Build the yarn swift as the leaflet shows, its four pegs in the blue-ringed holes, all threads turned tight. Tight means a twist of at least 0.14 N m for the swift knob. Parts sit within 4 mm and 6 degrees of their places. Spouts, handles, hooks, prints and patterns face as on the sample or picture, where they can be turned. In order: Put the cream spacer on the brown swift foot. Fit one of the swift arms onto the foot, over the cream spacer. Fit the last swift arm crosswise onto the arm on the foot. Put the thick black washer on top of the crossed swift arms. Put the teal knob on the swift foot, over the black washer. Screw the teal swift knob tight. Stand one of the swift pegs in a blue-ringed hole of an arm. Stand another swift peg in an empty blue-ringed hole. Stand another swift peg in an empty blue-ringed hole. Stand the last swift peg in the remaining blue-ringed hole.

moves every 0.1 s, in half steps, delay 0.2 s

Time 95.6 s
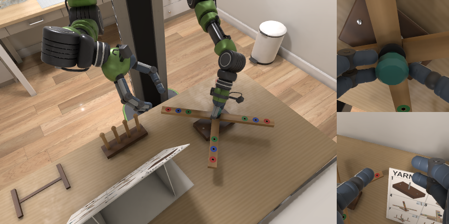C554 R486610340569557455445500416047t500467646i512531646m488532647e427610430 L545697391499600500465500406032t500525629i512477631m488477630e530618488

Lt500496499i500501499m500501499
Lt500493497i500503498m500504498
L498500502500500498500t500491496i500505497m500507497
Lt500494498i500505498m500505498
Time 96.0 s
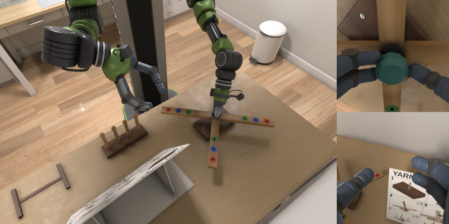C554 R487611340569558455445500416047t500467646i512531646m488532647e427610430 L545697391499600500472499404029t500524629i512478631m488477630e530618489

Lt500497499i500503499m500504499
L498498502t500496499i500504499
L498498502500502500500t500495498i500505498m500505498
L498500502500504500500t500494497m500506498
L498500502500510500500
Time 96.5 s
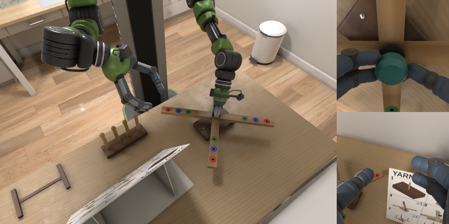C554 R487611340569558455445500416047t500467646i512531646m488532647e427610430 L545697391500600500472499404028t500523629i512479630m488478630e529618489

L498498502500522500500t500493497i500507498m500507498
L498498502500550500500t500495499i500505499m500505499
L500498502500588500500t500495498i500505498m500505498
L500500502500618500500t500495498i500504498
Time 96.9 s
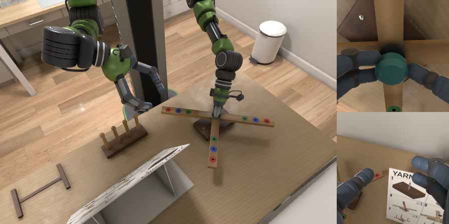C554 R487611340569558455445500416047t500467646i512531646m488532647e427610430 L545697391500600500465500406027t500523628i512479630m488478630e530618488

L500500502500636500500
L500500500498640500500
L500498500498642502500t500493497i500505498m500505498
L500498500500642502500i500506498m500506498
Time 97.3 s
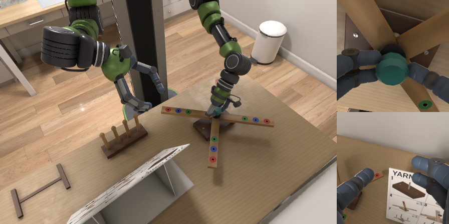C554 R486611340569557455445500416047t500467646i512531646m488532647e427610430 L545697391500600500415500448027t500523628i512479630m488479630e535615477

L500498500500642500500t500492497
L500498500500640500500
L500498500500640500500
L502498500500642500500
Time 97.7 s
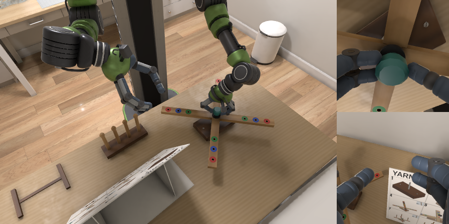C554 R487611340569557455445500416047t500467646i512531646m488532647e427610430 L545697391500600499404500527027t500523628i512480630m488479630e539607461

L502498500500642498500
L502498500500642498500
L502498500500642498500
L502498500500642498500
